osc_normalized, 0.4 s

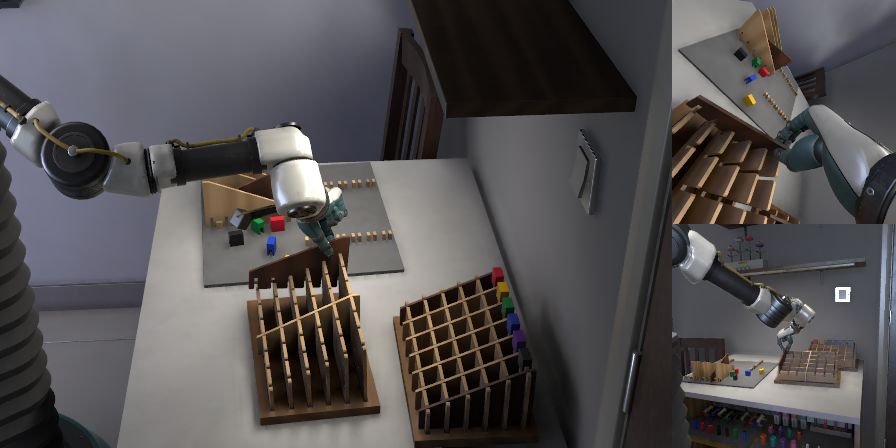R 485 -563 132, 34 -11 -93, 52 85 9, 1, tips 15 37 124, 23 53 126, 7 54 125, -10 43 56, -22 41 51. Base. Camera -383 -1709 1067, 52 67 -53, 79 -62 -1

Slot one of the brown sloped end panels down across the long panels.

[-0.003, 0.000, 0.029, 0.000, 0.000, 0.000, 0.65, -0.007, -0.059, 0.007, 0.001, 0.078, 0.008, 0.000, 0.057, 0.007, 0.001, -0.015, 0.026, -0.003, 0.000, 0.006, 0.000, 0.000, 0.000]
